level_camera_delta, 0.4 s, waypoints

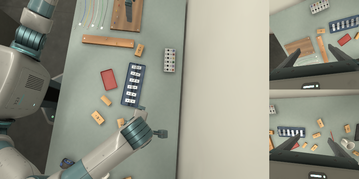R 10 696 -47, -1 100 0, -29 0 -96, 128. L 3 675 512, 0 100 0, -29 0 -96, 128. Base. Camera 1779, 1 99 16, 100 -1 0

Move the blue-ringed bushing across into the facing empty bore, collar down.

R499499500500500500500 L499499500500500500500 B531521500
